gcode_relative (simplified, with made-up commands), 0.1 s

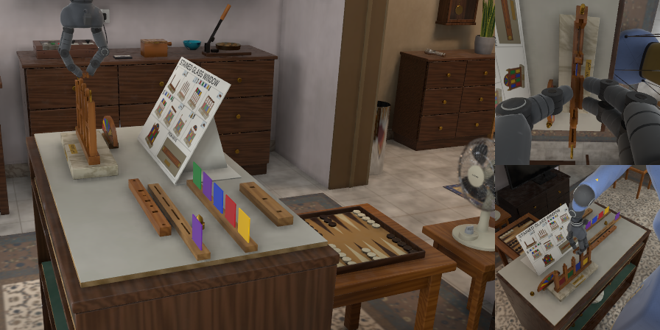R 557 -53 283, -1 1 -100, -100 0 1, 12, tips 0 -18 176, 15 16 178, -15 17 178. Base. Camera 348 -1749 610, 36 87 -34, 93 -37 4

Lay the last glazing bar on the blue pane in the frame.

G91 G1 X0.7 Y-0.8 Z-3.6 A0.0 B0.0 C0.0 S0.0
